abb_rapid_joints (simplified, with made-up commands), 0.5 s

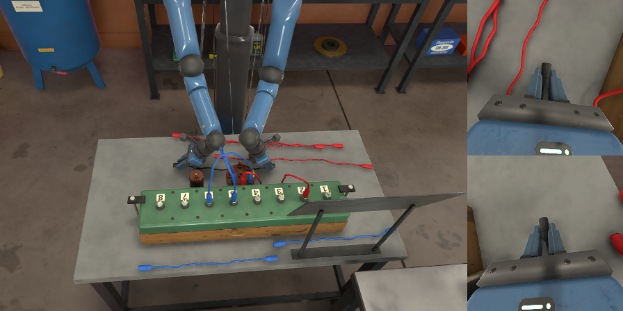R joints -31 27 48 -35 -94 -61, 515 -105 842, 6 -64 -77, -100 -9 0, 18. L joints -8 9 79 -24 -102 -60, 444 254 840, -18 42 -89, 91 41 1, 18. Torso joints 776. Base. Camera 1343 201 2038, -61 -7 -79, -17 98 5
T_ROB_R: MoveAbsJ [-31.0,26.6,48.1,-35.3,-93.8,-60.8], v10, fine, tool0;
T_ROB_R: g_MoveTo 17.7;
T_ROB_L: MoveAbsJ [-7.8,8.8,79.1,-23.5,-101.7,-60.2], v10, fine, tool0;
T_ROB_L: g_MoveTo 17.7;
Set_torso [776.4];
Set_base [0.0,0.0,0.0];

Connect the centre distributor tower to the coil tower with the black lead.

T_ROB_R: MoveAbsJ [-31.0,26.1,50.2,-35.5,-95.2,-61.7], v20, fine, tool0;
T_ROB_R: g_MoveTo 0.0;
T_ROB_L: MoveAbsJ [-7.8,8.6,80.7,-23.7,-103.0,-60.7], v20, fine, tool0;
T_ROB_L: g_MoveTo 0.3;
